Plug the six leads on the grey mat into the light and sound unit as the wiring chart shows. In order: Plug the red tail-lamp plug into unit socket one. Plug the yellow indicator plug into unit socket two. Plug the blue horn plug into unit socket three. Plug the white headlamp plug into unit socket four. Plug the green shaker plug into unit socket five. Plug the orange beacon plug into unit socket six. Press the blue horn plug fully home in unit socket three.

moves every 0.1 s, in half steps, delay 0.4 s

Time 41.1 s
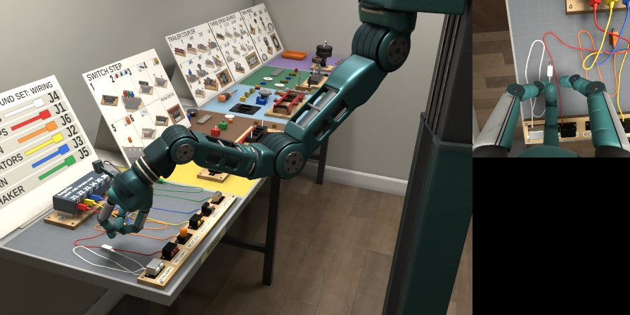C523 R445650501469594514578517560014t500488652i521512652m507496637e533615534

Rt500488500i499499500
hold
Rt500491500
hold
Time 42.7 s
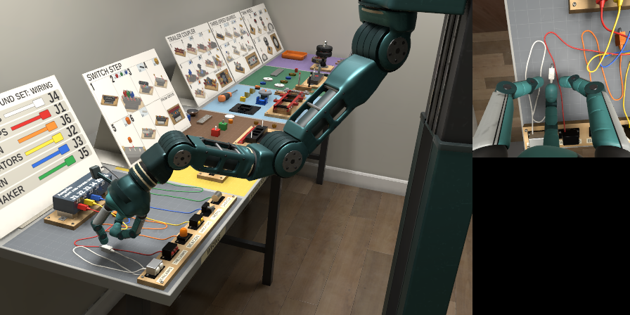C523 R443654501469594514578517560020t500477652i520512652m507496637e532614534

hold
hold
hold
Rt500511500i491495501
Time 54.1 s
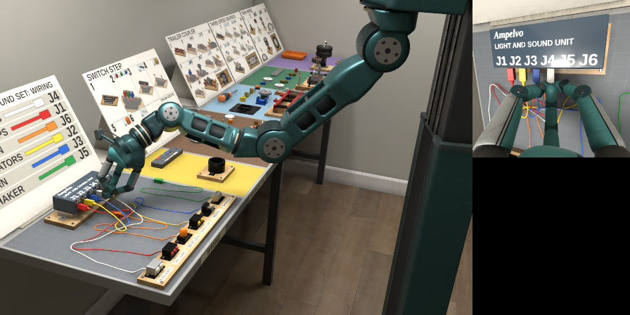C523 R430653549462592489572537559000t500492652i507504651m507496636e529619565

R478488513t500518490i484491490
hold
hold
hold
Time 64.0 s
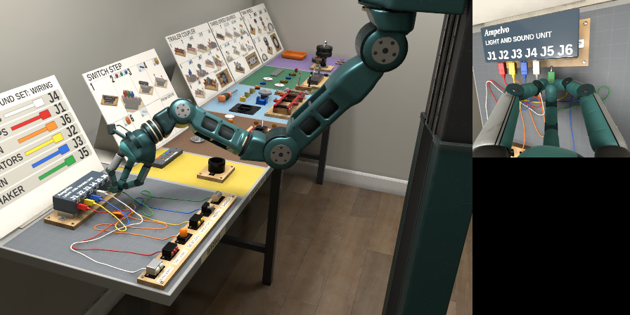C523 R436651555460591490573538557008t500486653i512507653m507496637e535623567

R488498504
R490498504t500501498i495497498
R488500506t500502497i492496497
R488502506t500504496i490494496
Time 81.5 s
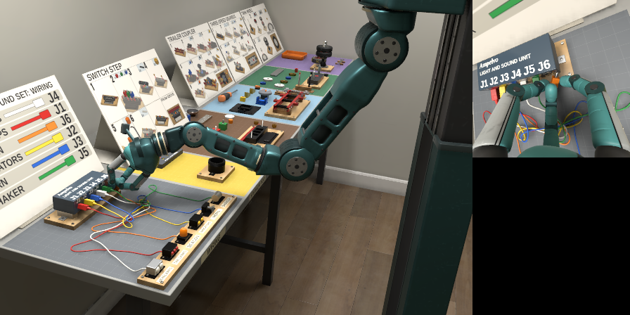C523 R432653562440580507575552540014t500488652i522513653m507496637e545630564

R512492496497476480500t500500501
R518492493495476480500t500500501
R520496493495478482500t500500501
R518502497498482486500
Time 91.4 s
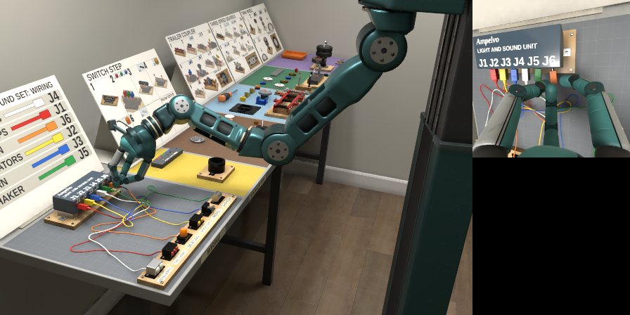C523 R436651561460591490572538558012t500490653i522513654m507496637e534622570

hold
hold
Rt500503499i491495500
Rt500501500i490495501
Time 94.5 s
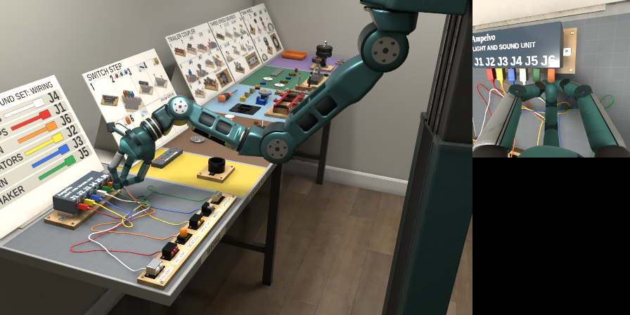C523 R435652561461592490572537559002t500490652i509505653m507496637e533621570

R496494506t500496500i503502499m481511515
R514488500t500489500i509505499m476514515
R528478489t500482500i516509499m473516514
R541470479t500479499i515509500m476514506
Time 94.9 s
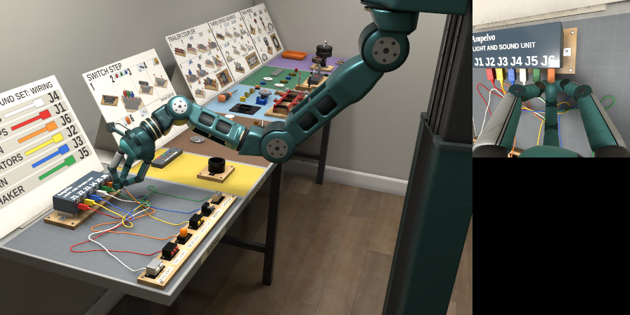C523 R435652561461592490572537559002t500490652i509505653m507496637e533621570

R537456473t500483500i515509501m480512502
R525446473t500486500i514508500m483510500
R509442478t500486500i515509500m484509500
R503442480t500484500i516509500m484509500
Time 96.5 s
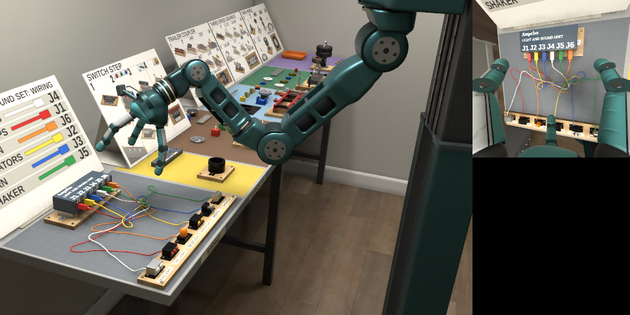C523 R444625551460591491572538558148t500417652i573542652m427542652e531620565

Rt500533507i478487505m522487505
Rt500533506i478487504m522487504
Rt500533503i478487502m522487502
Rt500520499i478487499m522487499
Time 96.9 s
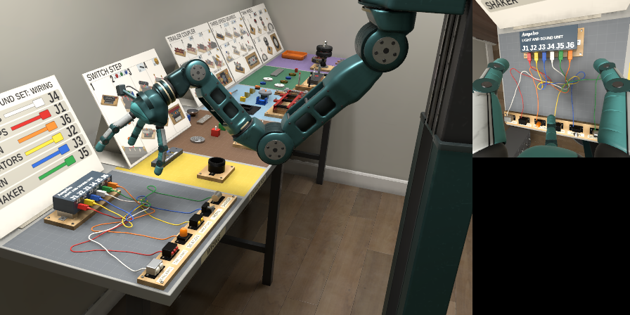C523 R444625551460591491572538558148t500417653i572542652m428542652e531620565

Rt500514497i478487497m522487497
Rt500510496i480488496m521488496
Rt500512494m521488493
Rm520489492
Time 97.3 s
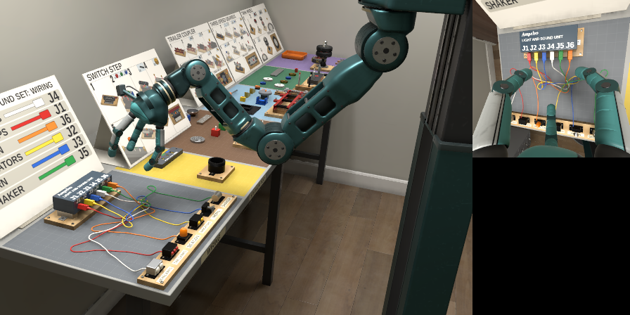C523 R444625551460591491572538558079t500458660i544525657m456525657e531620565

Rm519489490
Rm516491491
R498502498m515492491
R488518486506500498500m511494493
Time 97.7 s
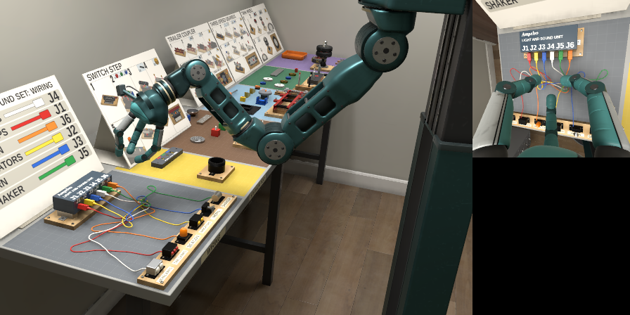C523 R444625551460591491572538558031t500474654i522513653m483510651e531620565

R475538475512500496500
R465558461514498494500
R459572459516498494500
R461580465516500494500
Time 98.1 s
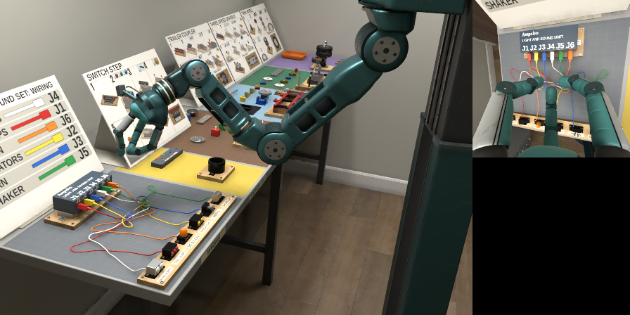C523 R443625551460591491572538558017t500477652i521512653m502499640e531620565

R467580477516500496500
R478566491514500496500
R486548498514500498500
R492532500510500498500
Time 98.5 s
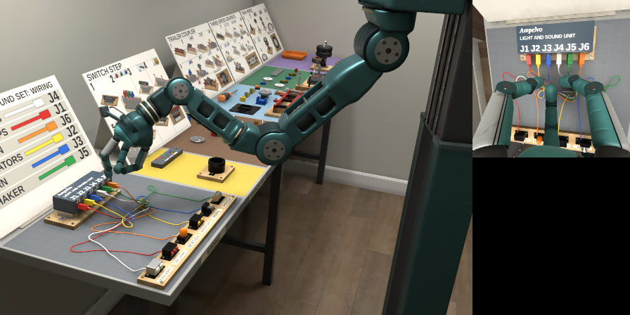C523 R436638543465593500573527563020t500477652i521512653m507496637e529618560

R496524502506498498500
hold
hold
R500504500
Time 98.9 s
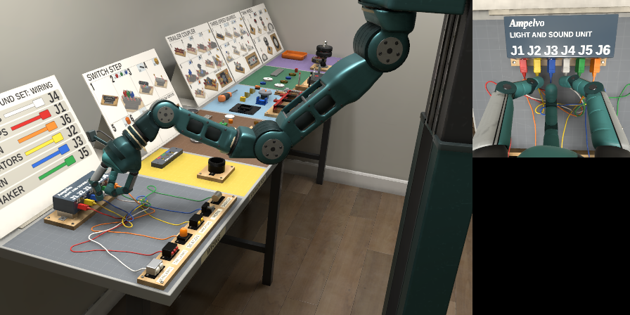C523 R432649542467594509574520565020t500477652i521512653m507496637e527616556

hold
hold
R500502500
hold
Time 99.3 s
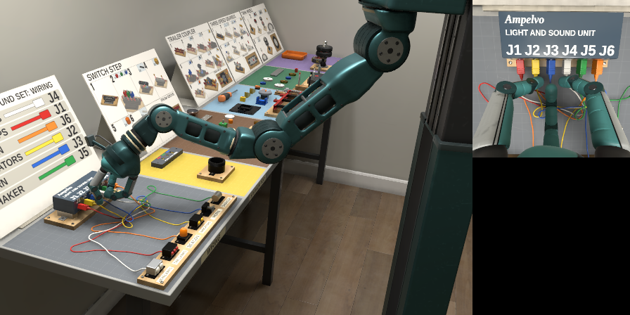C523 R431652542468594511573517566020t500477652i520511652m507496637e526615556

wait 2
Rt500510500i491495500
Rt500513500i490494500
Rt500511500i490494500
hold
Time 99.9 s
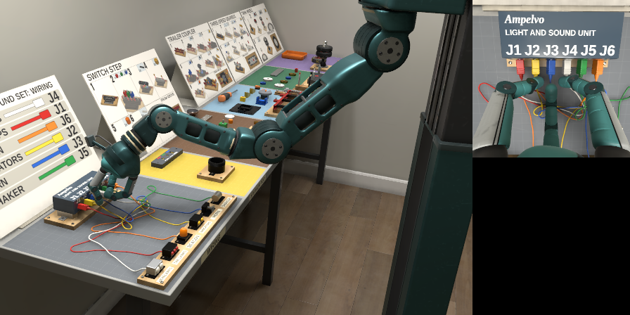C523 R431652542468594511573517566020t500477652i520511652m507496637e527615556

hold
hold
hold
hold
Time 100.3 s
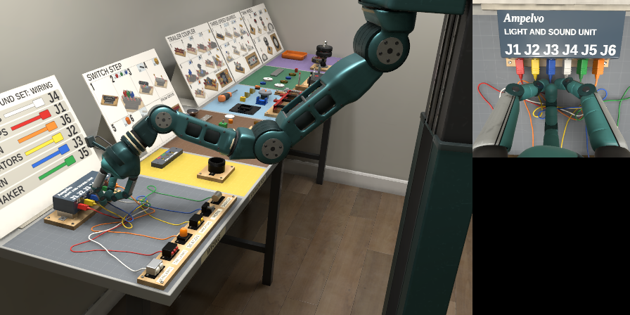C523 R431653542468594511573517566006t500488652i512507653m507496637e527615556

hold
R494500500
R488500502
R484500504
R486498504
R488498506
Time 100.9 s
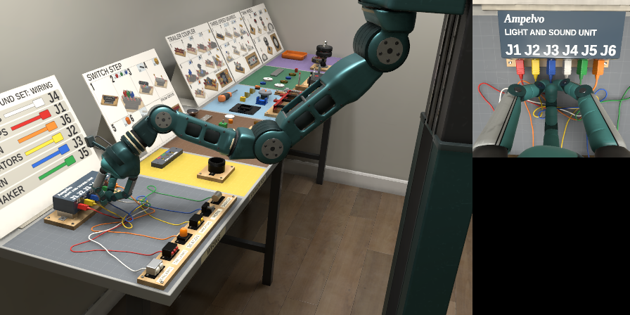C523 R431653542468594511573517566003t500489653i509505653m507496637e527615556

R490498506
R488496506
R484496508t500502499i502501500
R482498509i503502500
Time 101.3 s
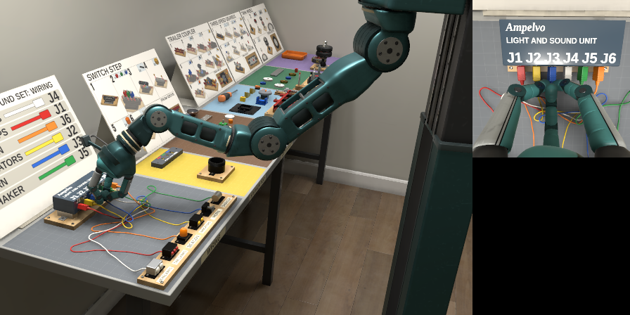C523 R429653542469594511573517566003t500489653i508505653m507496637e524613556

R480496509t500503499i504502501
Ri505503502
Rt500503500i506503504
R480496509502500504500
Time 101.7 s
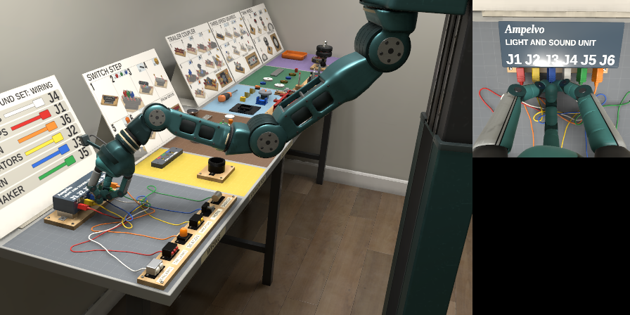C523 R428652543469595511574516566002t500489652i508504652m507496637e523612556

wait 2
R498494504t500496499i504502500m482510515
R514488498t500490499i510506500m477513515
R532480491t500483498i516509499m473516513
R546472487t500484500i516509500m477513506
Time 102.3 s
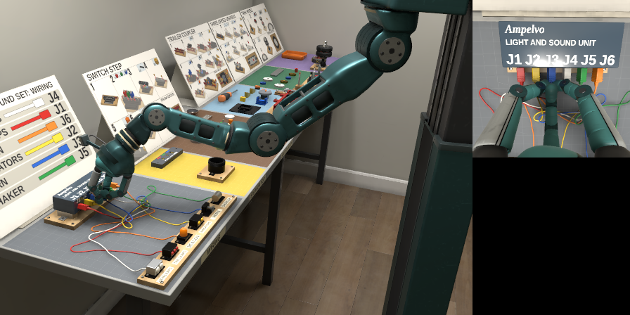C523 R428652543470595511574516566002t500490653i508505652m507496637e523611556

R542456489t500484500i515509500m481511502
R530446495t500485501i514508501m483510501
R520442497t500484500i514508500m483510500
R514442500t500483500i515509500m484509500
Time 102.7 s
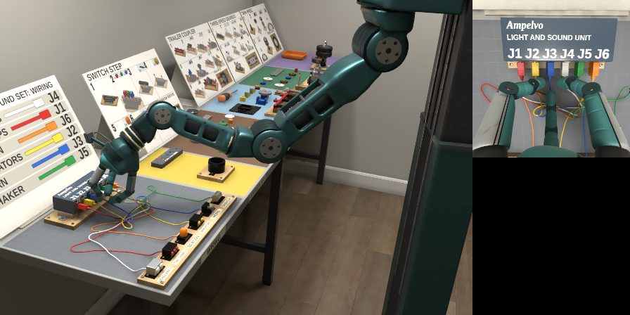C523 R431650543468594511574517566019t500480652i516510652m488507650e526615556

R512440504t500482500i516509500m484509500
R510438506t500482500i516509500m484509500
R510444504t500482500i516509500m484509500
R508454502t500483500i516509500m484509500
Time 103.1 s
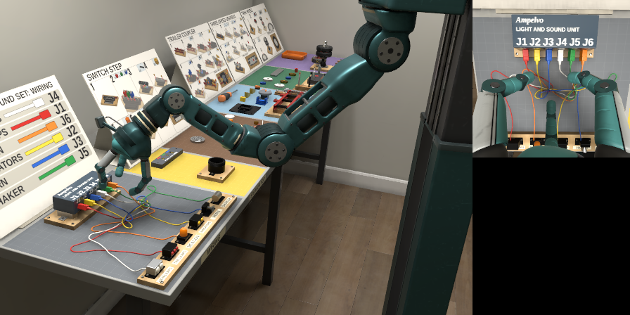C523 R438638541468594511573517566069t500457653i537521653m463521653e528617555

R504474502t500484500i516509500m484509500
Rt500487500i514508499m486508499
R500500500t500491500
Rt500494500
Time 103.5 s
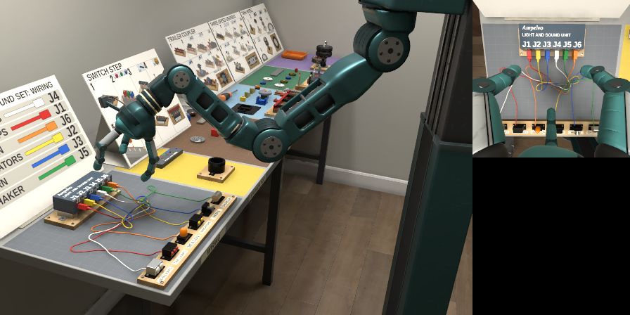C523 R440628542468594511573517566108t500436653i554531653m446531653e525614555

hold
Rt500500499
hold
hold
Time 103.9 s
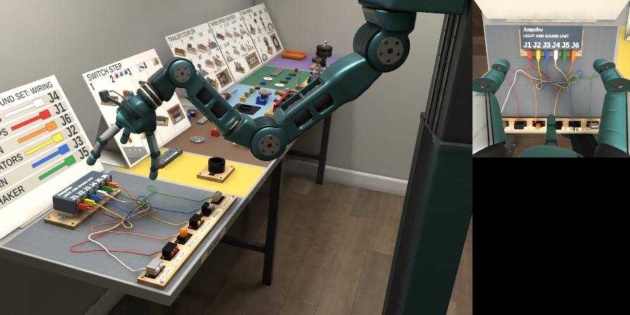C523 R441624542468594511573517566148t500417653i572542652m428542652e524613555

hold
hold
hold
hold
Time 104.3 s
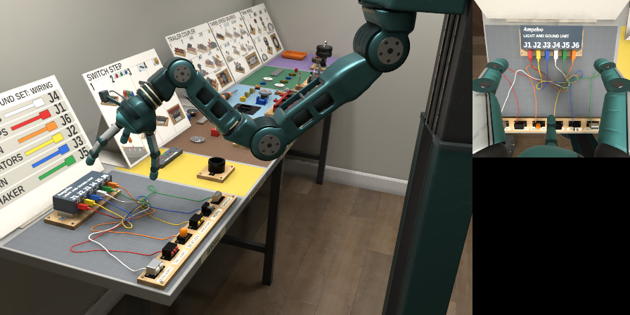C523 R441624542468594511573517566148t500416652i572542652m427542652e524613554

hold
hold
hold
hold
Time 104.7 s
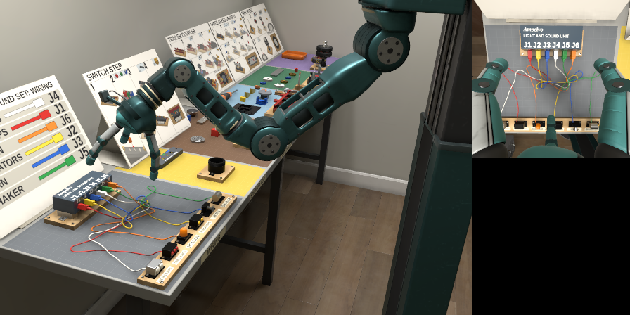C523 R441624542468594511573517566148t500416652i572542652m427542652e524613554

hold
hold
hold
hold
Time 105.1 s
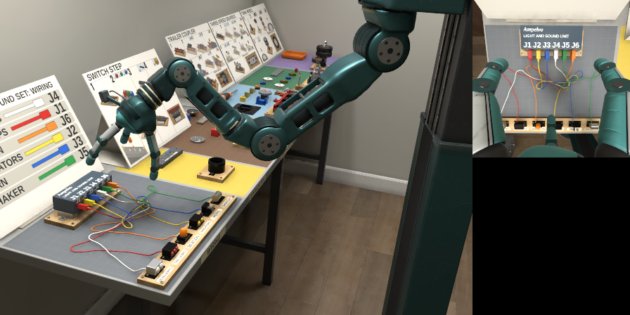C523 R441624542468594511573517566148t500416652i572542652m427542652e524613554

done
